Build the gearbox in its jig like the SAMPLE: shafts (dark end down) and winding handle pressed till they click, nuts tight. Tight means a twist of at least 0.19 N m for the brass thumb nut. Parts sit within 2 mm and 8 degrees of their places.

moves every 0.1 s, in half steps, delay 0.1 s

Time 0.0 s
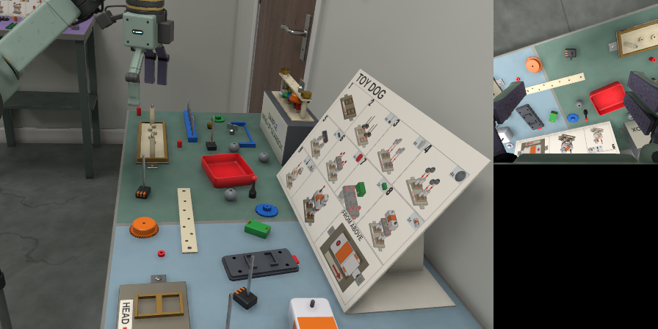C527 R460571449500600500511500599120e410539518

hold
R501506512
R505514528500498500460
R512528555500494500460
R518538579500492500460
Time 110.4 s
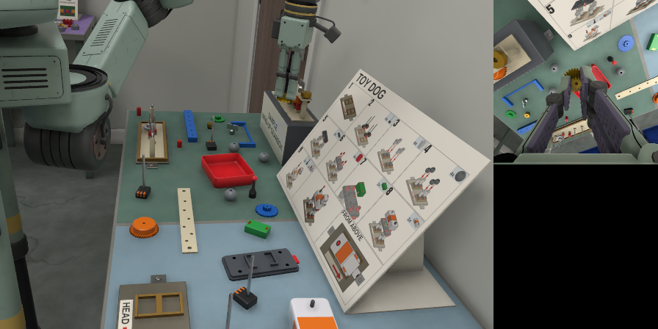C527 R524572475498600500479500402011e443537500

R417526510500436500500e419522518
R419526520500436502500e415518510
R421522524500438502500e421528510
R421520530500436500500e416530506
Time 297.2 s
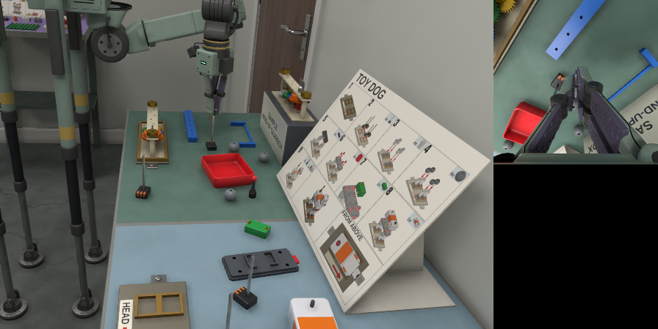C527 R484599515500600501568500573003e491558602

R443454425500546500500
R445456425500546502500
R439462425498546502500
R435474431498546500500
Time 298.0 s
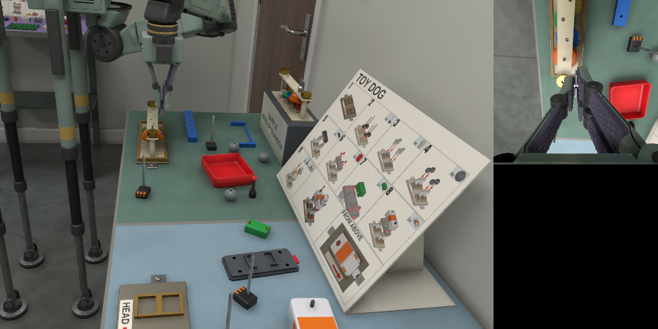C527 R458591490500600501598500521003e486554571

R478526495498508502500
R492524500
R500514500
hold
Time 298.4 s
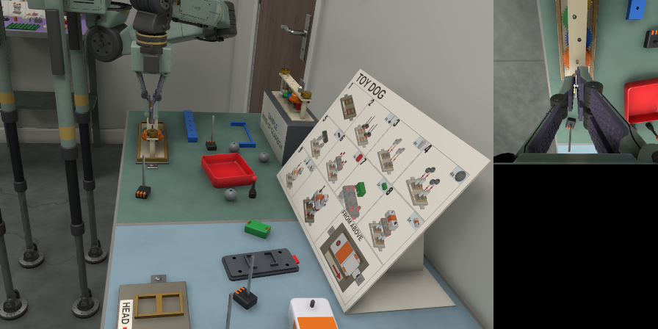C527 R455595489499600500598501517003e487557571

R500500500
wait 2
R500502506
R499502514500500498500
R499502516
R499502516
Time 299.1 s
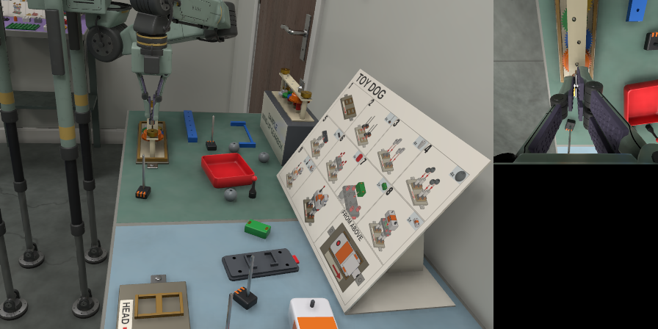C527 R455596491500600500599500517003e487557573

R497504514
R498506510
R500508504
R502510502
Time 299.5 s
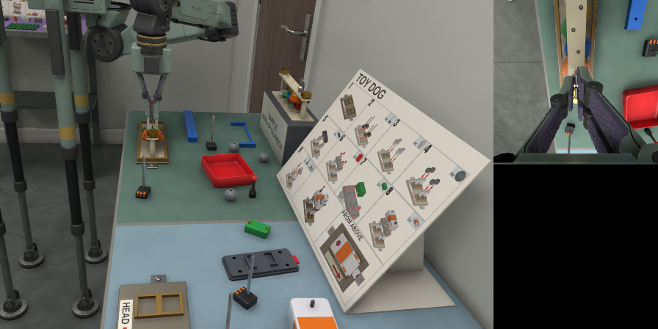C527 R455597493500600500598500517003e488558574

R500510500
R500510500
R500512500
R500512500
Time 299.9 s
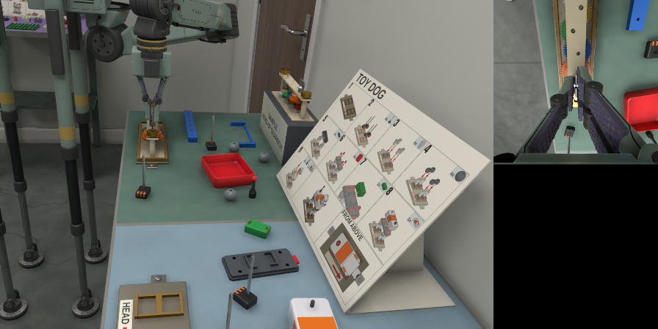C527 R455599493500600500598500517003e489559574

R500510500
R500508500
R500510500
R500514500
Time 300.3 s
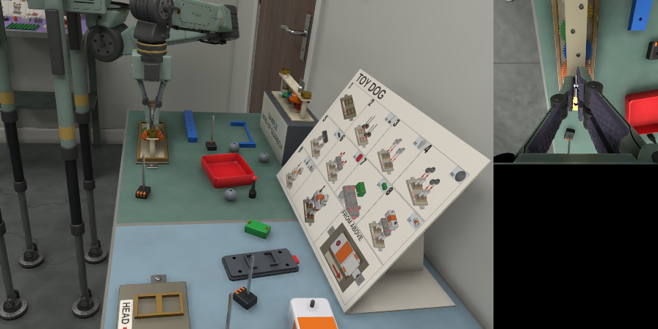C527 R455600493500600500598500517003e489559575

R500518500
R502520500
R502520500
hold
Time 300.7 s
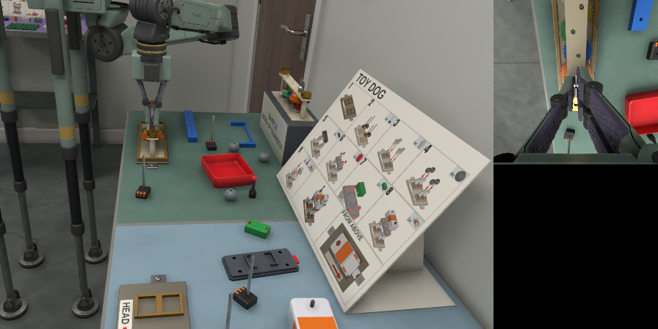C527 R455601494500600500598500517003e489560575

hold
R500512498
R500504498502500500512
R500502500
hold
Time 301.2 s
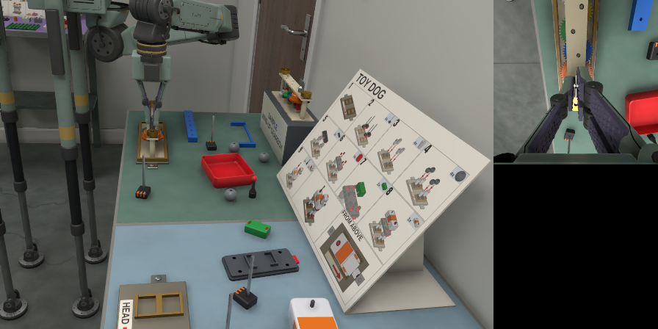C527 R455601493500600501598500517008e489560574

hold
R500496500
R500484500
R502466500
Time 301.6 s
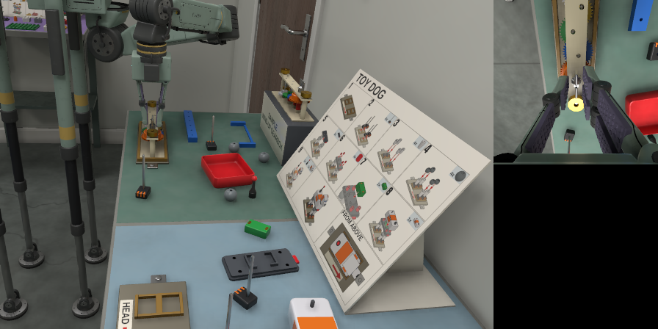C527 R455600494500600501598500517018e489559574

R502450500500498500500
R502440500500496500540
R490438500500488500540
R478442499500484500540
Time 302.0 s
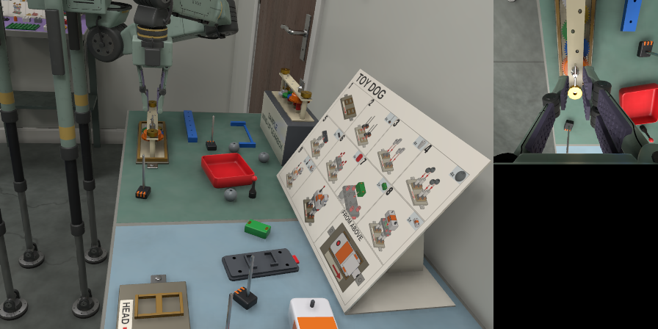C527 R455589494500600501598500520020e486552574

R470456497500494500540
R468472493500508500540e485476483
R476486491500512500500
R484490495500512500500
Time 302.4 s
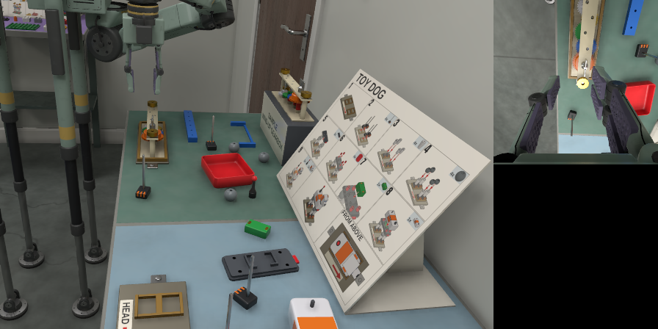C527 R449580492500600500598500521052e483547570

hold
hold
hold
hold
hold
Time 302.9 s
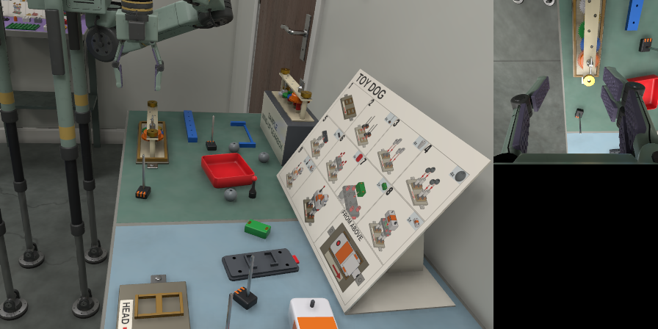C527 R447580492500600500598500517070e483547570

R500500498
hold
hold
hold
hold
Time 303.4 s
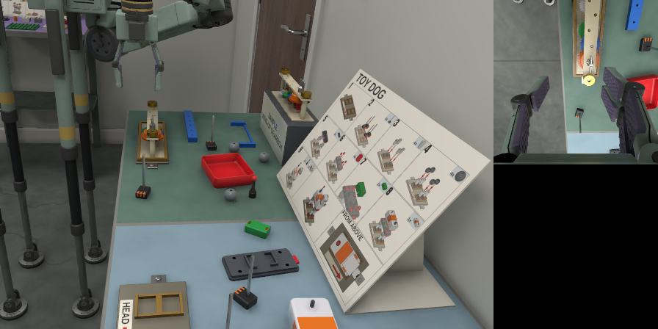C527 R447579492500600500598500517070e483547570

hold
hold
hold
hold
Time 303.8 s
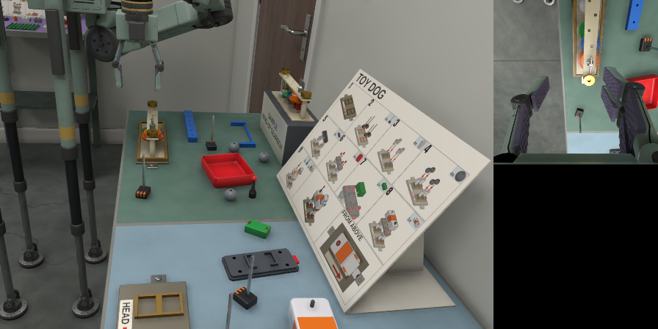C527 R447579492500600500598500517070e483547570

hold
hold
hold
hold
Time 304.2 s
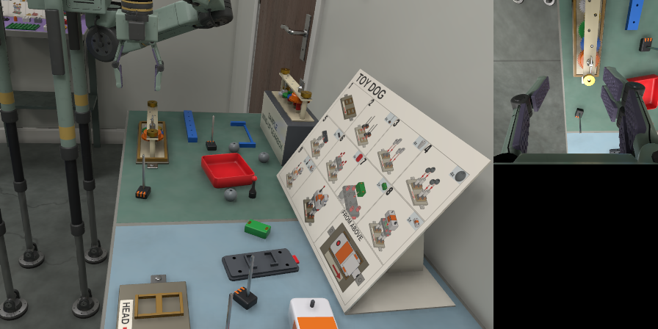C527 R447579492500600500598500517070e483547570

done
